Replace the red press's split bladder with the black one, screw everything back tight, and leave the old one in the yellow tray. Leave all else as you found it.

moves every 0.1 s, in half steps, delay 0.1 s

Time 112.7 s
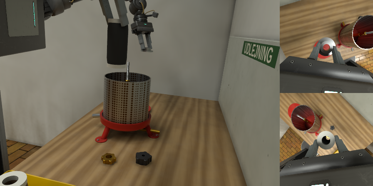C516 R485494408529592526567500426053e425430342 L508520523527592473430500429039e444442583

R510500613e549478583
R510498613e544478588
R510498611e543482591
R509498613e541486596
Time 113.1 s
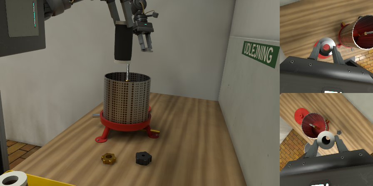C516 R487495432529592526567500426053e436425360 L508520523527592473430500429039e444443583

R510500611e534490596
R509500602e529494594
R507498584e521496575
R503498560e512498553
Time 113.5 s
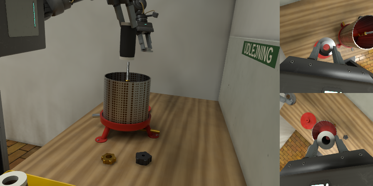C516 R489495458528592526567500426053e445423385 L509520523527592473430500429039e444442583

R501498529e505500528
R500498506e500500506
hold
hold
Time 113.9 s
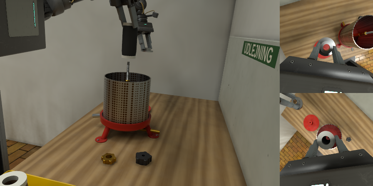C516 R490495464529592526567500426053e446423389 L508520523527592473430500429039e444443583

hold
hold
R497510499
R497524497
